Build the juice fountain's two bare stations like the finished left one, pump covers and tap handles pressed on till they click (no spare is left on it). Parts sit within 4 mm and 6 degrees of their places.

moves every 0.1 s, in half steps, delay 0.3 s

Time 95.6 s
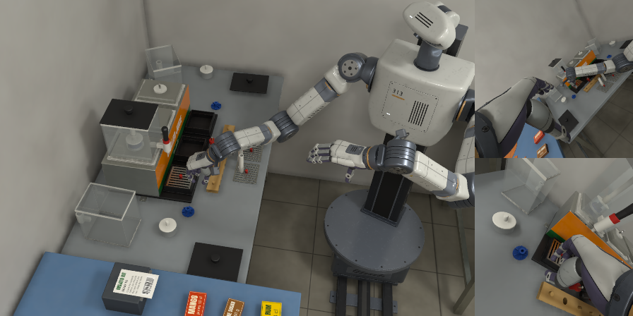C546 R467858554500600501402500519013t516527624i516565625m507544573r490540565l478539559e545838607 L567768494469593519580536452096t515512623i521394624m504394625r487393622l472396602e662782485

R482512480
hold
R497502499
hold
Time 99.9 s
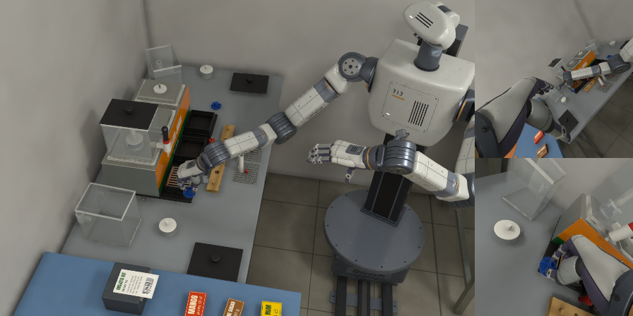C546 R460860553499600500402499520005t515532624i517559626m507545563r490543556l478542551e542835605 L567768494469593519580536452096t515512623i521394624m504394625r487393622l472396602e662782485

R486462606
R476458604
R466452596
R456442585499498498500
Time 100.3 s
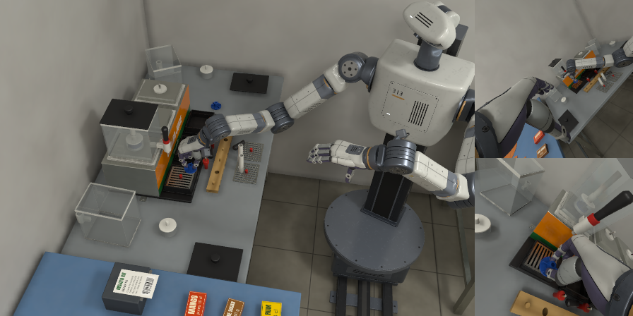C546 R460851573500600499402500519005t515532624i517559626m507545563r490543556l478542551e541836620 L567768494469593519580536452096t515512623i521394624m504394625r487393622l472396602e662782485

R447436576
R441430568
R439430562
R430432562
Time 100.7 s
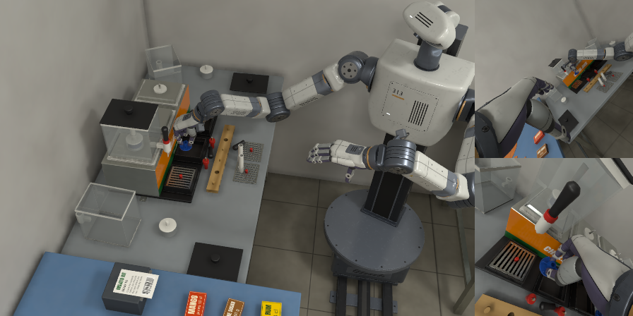C546 R453841593500600499402500519005t515532624i517559626m507545563r490543556l478542551e538832630 L567768494469593519580536452096t515512623i521394624m504394625r487393622l472396602e662782485

R424444560
R415456560500500500500
R410470558
R416480551t502512496i501487495
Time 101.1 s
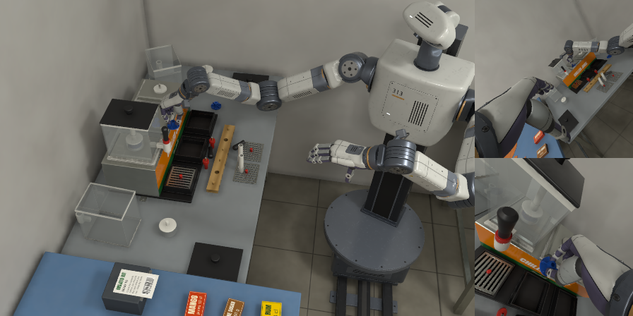C546 R441828606501600499402501518005t515532624i517559626m507545563r490543556l478542551e530820633 L567768494469593519580536452096t515512623i521394624m504394625r487393622l472396602e662782485

R429488542
R451498528
R472510515
R486516504
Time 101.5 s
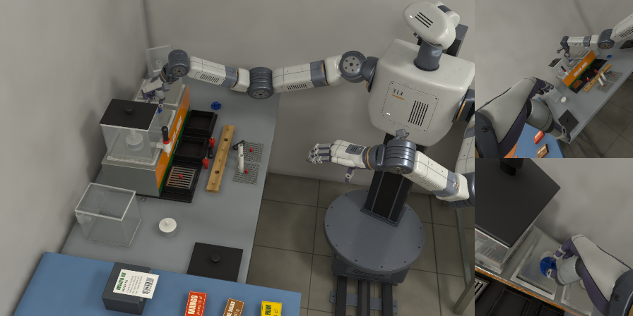C546 R424821617502600499402502518005t515532624i516559626m507545563r490543556l478542551e522803630 L567768494469593519580536452096t515512623i521394624m504394625r487393622l472396602e662782485

R496514500
hold
R499502498
R499500498
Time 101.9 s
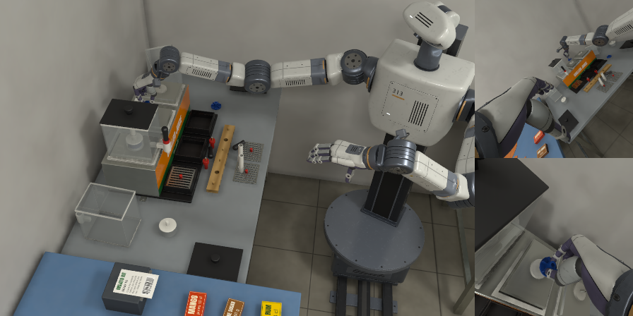C546 R418822621501600499402502518005t516531624i516559625m507545563r490543556l478542551e520795627 L567768494469593519580536452096t515512623i521394624m504394625r487393622l472396602e662782485

hold
hold
hold
R500504496499498498500
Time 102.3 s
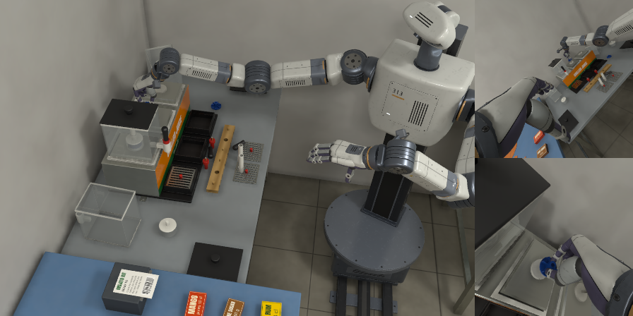C546 R417823621501600499402501518005t516531624i516559625m507545563r490543556l478542551e520795627 L567768494469593519580536452096t515512623i521394624m504394625r487393622l472396602e662782485

R500510491
R499518494499500498500
R499520498
R500514500
R500506500
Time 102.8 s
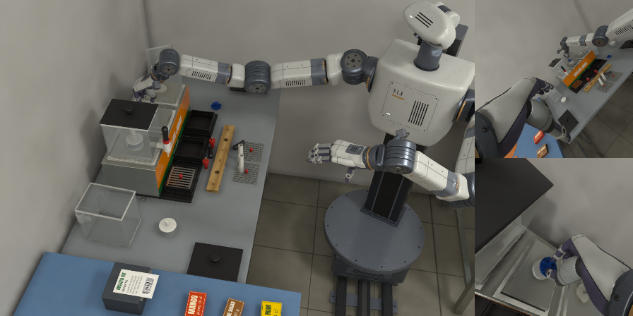C546 R417824620502600499402502517005t516531624i516559625m507545563r490543556l478542551e520795627 L567768494469593519580536452096t515512623i521394624m504394625r487393622l472396602e662782485

hold
hold
R500514500t501516495i502486495
R500522500t502521493i503481493
R500528500i503481492
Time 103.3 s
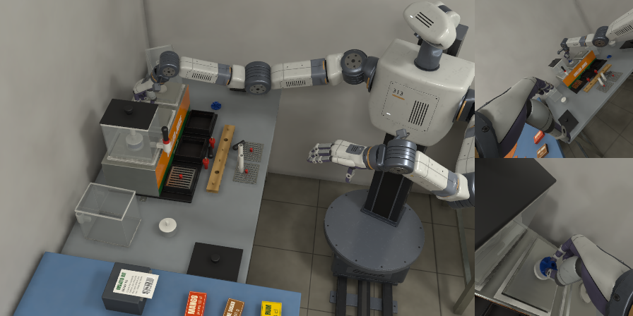C546 R417826620502600498402502518005t516532624i516559625m507545563r490543556l478542551e520796626 L567768494469593519580536452096t515512623i521394624m504394625r487393622l472396602e662782485

R500536500i504480492
R498542501
R497544499
hold
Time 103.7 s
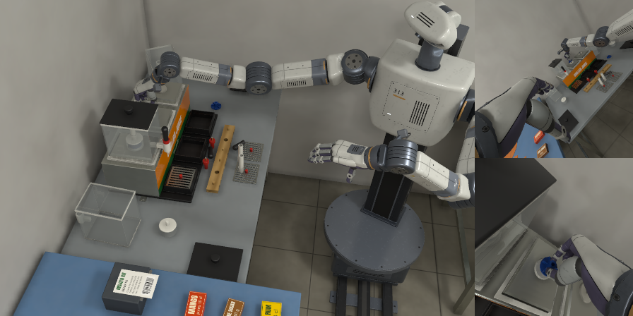C546 R418826620501600498402501518004t516533624i516559625m507545563r490543556l478542551e520797627 L568768494469593519580536452096t515512623i521394624m504394625r487393622l472396602e662782485

hold
hold
R498530496t505521493
R498538496
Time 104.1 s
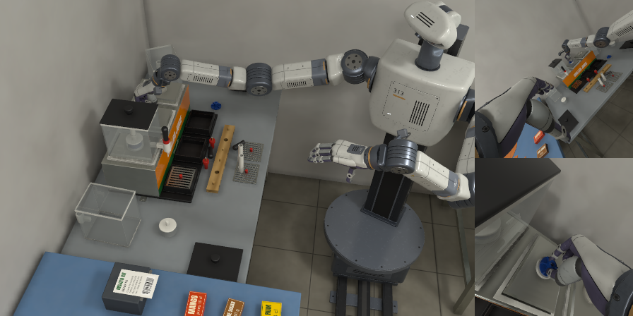C546 R418829620501600498402501518004t514533624i520558625m507545563r490543556l478542551e521798627 L568768495469593519580536452096t515512623i521394624m504394625r487393622l472396602e662782485

R496544497
R496544497t503520493
hold
R497544495
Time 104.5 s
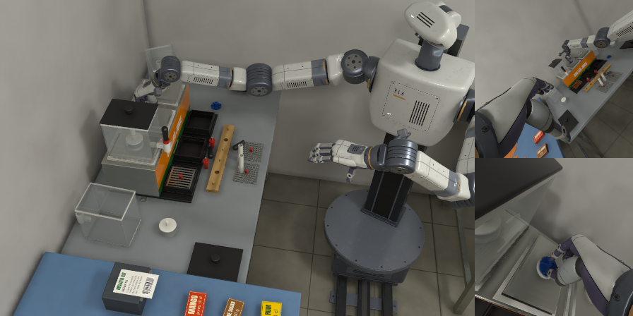C546 R418831620500600498402501518004t514532624i520558625m507545563r490543556l478542551e521799627 L568768494469593519580536452096t515512623i521394624m504394625r487393622l472396602e662782485

hold
hold
hold
hold
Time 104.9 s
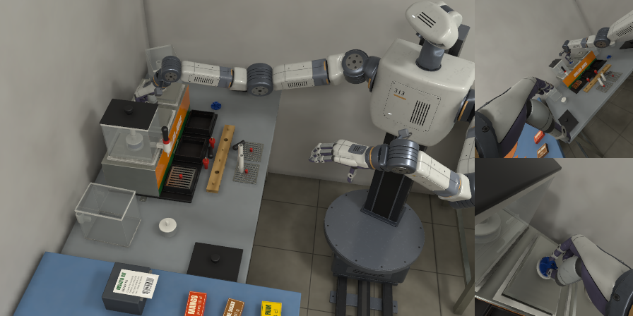C546 R418831620500600497402500518004t514532624i520558625m507545563r490543556l478542551e521799627 L569768494469593519580536452096t515512623i521394624m504394625r487393622l472396602e662782485

R495546494
hold
hold
hold
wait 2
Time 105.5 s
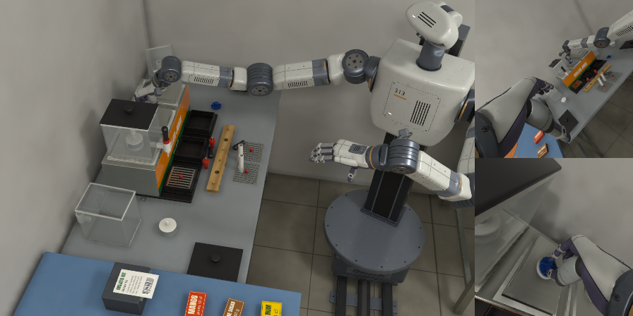C546 R417831620500600497402500518004t514532624i520558625m507545563r490543556l478542551e521799627 L569768495469593519580536452096t515512623i521394624m504394625r487393622l472396602e662782485

R497534495t501511497i499490496
R498524496501498497500t501500500i500499500
R499512498t500498500i500502500
R500500500500500500500t501496500i501504500
R500482500t501493500i500509500m500499503r500499502l500499501
R503468501t502493500i499510500m500499507r500496504l501497503
R509466505t502494500i496507500m500498507r500499505l500499504
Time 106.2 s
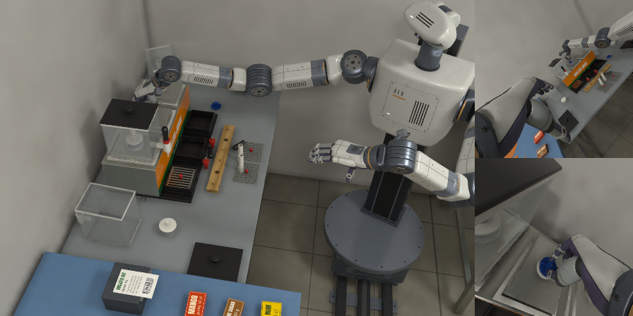C546 R417831620500600497402501518006t513531624i519559625m507545563r490543556l478542551e521800628 L567768494469593519580536452096t515512623i521394624m504394625r487393622l472396602e662782485

R519480511t501499500m500499507r500499503l500499503
R533498524t500501500i497500500m500500505r500501505l500501504
R552510535l501499505
R571514546
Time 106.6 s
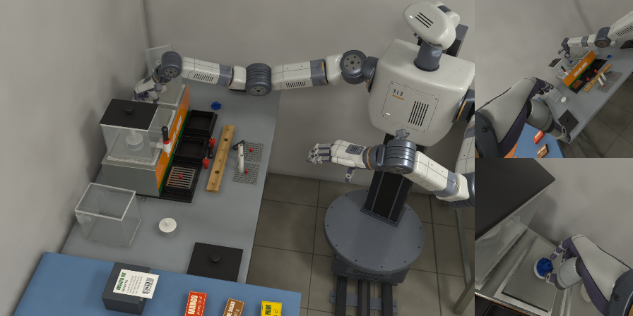C546 R419826621500600497402500518018t515523624i517569625m507543570r490541560l478540554e521799629 L567768494469593519580536452096t515512623i521394624m504394625r487393622l472396602e662782485

R586516556500498500500r500500502e552582564
R593518562e557584550
R595520566r500499501
R596522567501500497500r500499501
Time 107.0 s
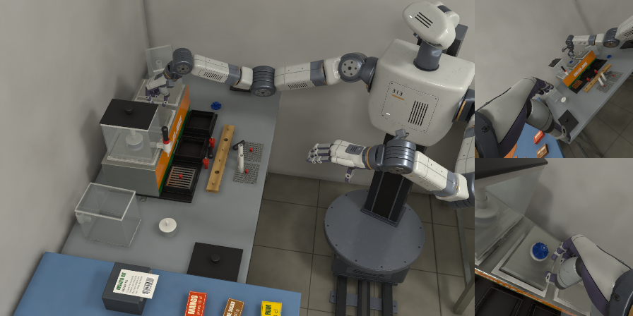C546 R429827628499600498402500518016t515525624i515569625m507544574r490541564l479539559e527810639 L567768494469593519580536452096t515512623i521394624m504394625r487393622l472396602e662782485

R593522571
R589522575
R582524581502500499500
R576526586
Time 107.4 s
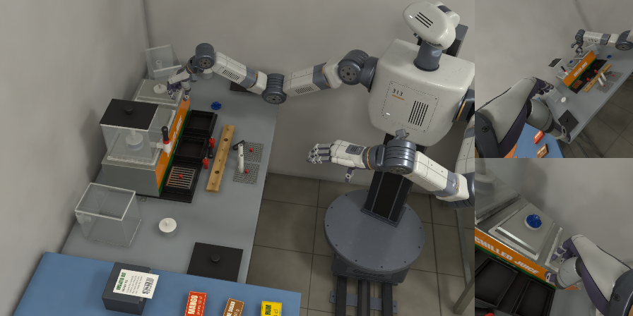C546 R448831641499600498401500517016t515525624i515569625m507544574r490540566l479539559e539826649 L567768494469593519580536452096t515512623i521394624m504394625r487393622l472396602e662782485

R567528590
R559528596501500497500
R552530600
R544536594502498499500
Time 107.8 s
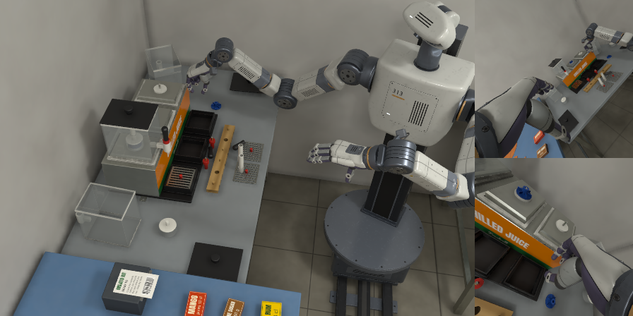C546 R464835657499600498402499517016t515525624i515569625m507544574r490540566l479539559e552836654 L567768494469593519580536452096t515512623i521394624m504394625r487393622l472396602e662782485

R538546584
R530556568502500499500
R523566553
R517576536
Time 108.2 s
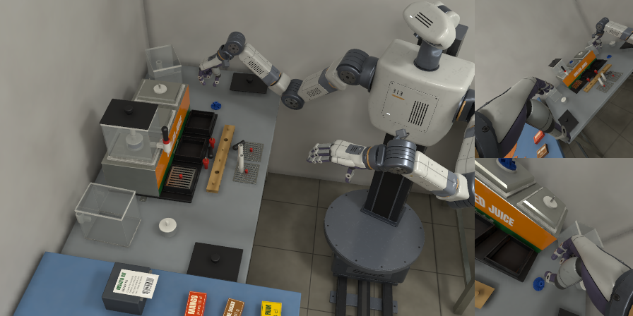C546 R474841676499600499401500517016t515525624i515569625m507544574r490540566l479539559e561841658 L567768494469593519580536452096t515512623i521394624m504394625r487393622l472396602e662782485

R511580524
R505576511
R502566504
R500544500
